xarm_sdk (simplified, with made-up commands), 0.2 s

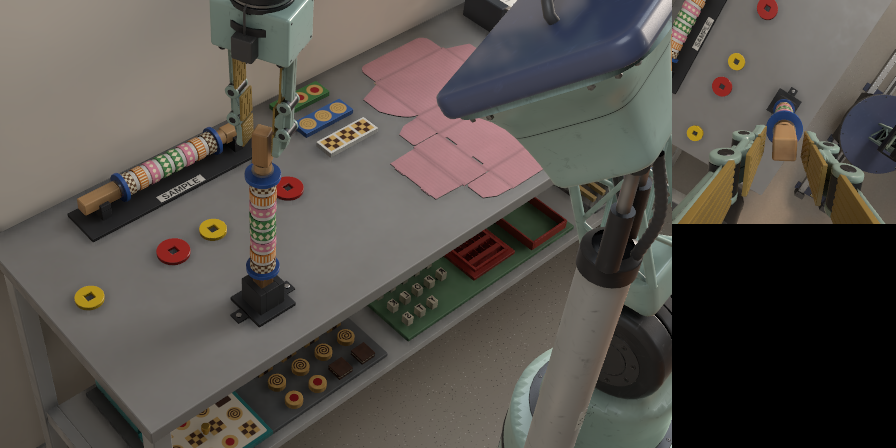R 622 113 383, 0 0 -100, -91 -42 0, 44. Base. Camera -367 886 1463, 51 -48 -71, -65 -76 4
arm.set_servo_cartesian([621.9, 113.2, 382.6, 179.9, 0.2, -65.2])
arm.set_gripper_position(213)
base.move(0.0, 0.0, 0.0)

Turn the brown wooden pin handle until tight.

arm.set_servo_cartesian([621.7, 113.2, 382.6, 179.9, 0.2, -45.7])
base.move(0.0, 0.1, 0.0)
